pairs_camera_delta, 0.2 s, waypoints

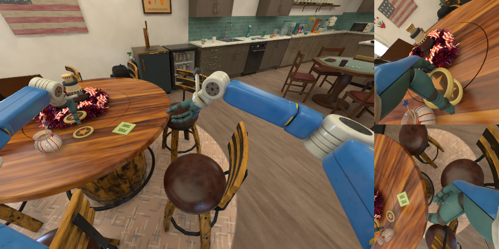R -61 -39 572, -94 24 25, 34 45 83, 35, tips 15 22 124, 21 72 126, 4 72 125. L -555 -40 716, 3 76 64, 59 50 -63, 95, tips 15 14 122, 21 -96 125, 4 -96 125. Base. Head 3 39. Camera 530, 0 -78 -63

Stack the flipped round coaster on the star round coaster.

R: position x=+11 y=-1 z=-3 rotation rx=-0.1 ry=-0.2 rz=-0.1 grip=-1 thumb thumb_x=+0 thumb_y=+0 thumb_z=+0 index index_x=+0 index_y=+0 index_z=+0 middle middle_x=+0 middle_y=+0 middle_z=+0 | L: position x=-14 y=-4 z=+1 rotation rx=-1.4 ry=-2.5 rz=+0.4 grip=-15 thumb thumb_x=+0 thumb_y=-10 thumb_z=+3 index index_x=+0 index_y=+7 index_z=+1 middle middle_x=+0 middle_y=+3 middle_z=+0 | base forward=+0 left=+0 turn_left=+0.0
